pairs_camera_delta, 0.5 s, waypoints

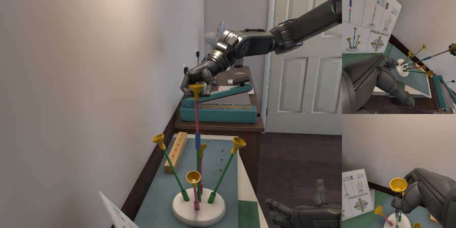R 63 -40 731, -9 93 -34, -99 -4 15, 4, tips 15 26 91, 15 47 91, 6 38 54, -8 35 49, -18 34 44. L 235 152 531, 8 -21 97, 87 -46 -17, 81, tips 13 10 103, 18 -89 104, 3 -90 105, -11 -90 102, -24 -88 86. Base. Camera 533, -5 -93 -36

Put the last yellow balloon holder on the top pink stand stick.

R: position x=+0 y=+11 z=-12 rotation rx=+5.2 ry=-0.3 rz=+0.1 grip=-3 thumb thumb_x=+0 thumb_y=+5 thumb_z=-1 index index_x=+1 index_y=-4 index_z=-2 ring ring_x=+0 ring_y=-1 ring_z=+1 little little_x=+0 little_y=+0 little_z=+0 | L: position x=+0 y=+0 z=+0 | base forward=+0 left=+0 turn_left=+0.0
